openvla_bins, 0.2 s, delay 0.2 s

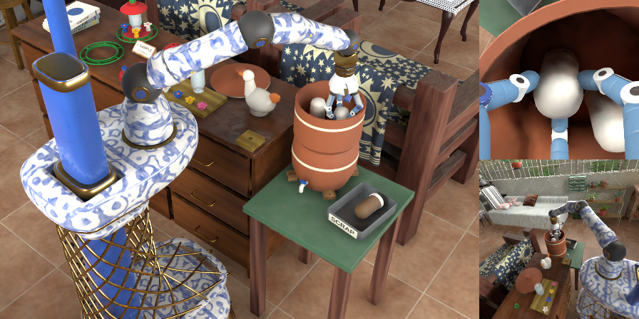R 322 -148 1848, 5 76 64, -86 -29 41, 43, tips 0 -30 146, 25 14 146, -25 16 146. Base. Camera 1412, -1 -75 -66

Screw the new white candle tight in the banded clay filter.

128 128 128 132 190 180 49 128 128 129 128 128 128 128 128 128 128 128 128
